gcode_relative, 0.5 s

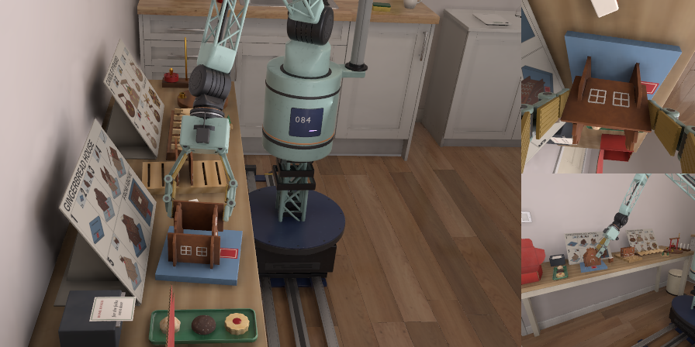R 902 -418 105, 63 -9 -77, 15 99 0, 125. Base. Camera 2137 -440 944, -86 12 -50, 10 99 6

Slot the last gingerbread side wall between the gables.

G91 G1 X0.3 Y0.0 Z-12.7 A0.0 B0.0 C0.0 S115.2
